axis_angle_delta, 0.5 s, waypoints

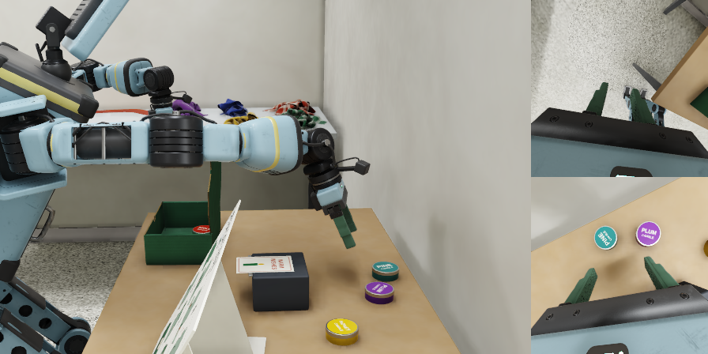R 701 -429 105, 35 -20 -91, -47 -88 2, 84. L 430 320 162, 7 0 -100, -1 -100 0, 40. Base. Camera 162 -1507 582, 30 91 -28, 95 -31 -1

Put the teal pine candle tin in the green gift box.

right position: 7.5 -1.4 -3.3; rotation: -0.43 -0.88 -0.20 13.4
left position: 0.0 0.0 0.0
